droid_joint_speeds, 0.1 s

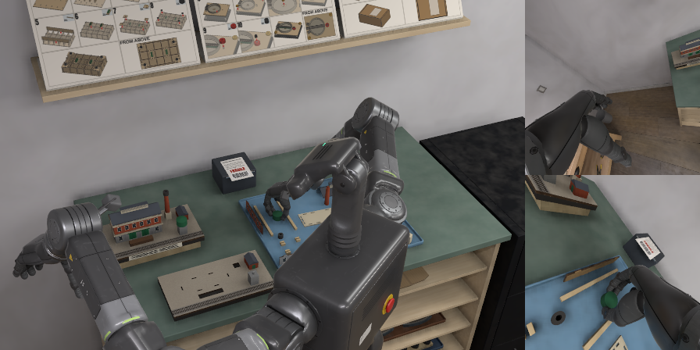R joints -66 120 11 91 7 -9 116, 451 -482 23, 0 0 -100, 100 -6 0, 28, tips 15 25 125, 23 67 126, 6 67 126, -10 40 66, -22 39 59. L joints 5 119 25 101 113 -76 22, 382 394 501, 0 0 -100, -100 0 0, 96, tips 15 12 123, 21 -106 124, 4 -106 125, -13 -107 122, -28 -104 102. Torso joints 393. Base. Camera -453 952 1454, 45 -66 -60, -82 -57 1

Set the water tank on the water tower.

[0.10, 0.01, -0.08, 0.05, 0.03, 0.00, -0.01, 0.87, 0.000, 0.000, 0.000, 0.001, 0.012, 0.002, 0.000, 0.000, 0.000, 0.000, 0.000, 0.000, 0.000, 0.000, 0.000, 0.00, 0.00, 0.00, 0.00, 0.00, 0.00, 0.00, 0.00, 0.000, 0.000, 0.000, 0.000, 0.000, 0.000, 0.000, 0.000, 0.000, 0.000, 0.000, 0.000, 0.000, 0.000, 0.000, 0.000, 0.000, 0.000, 0.00]
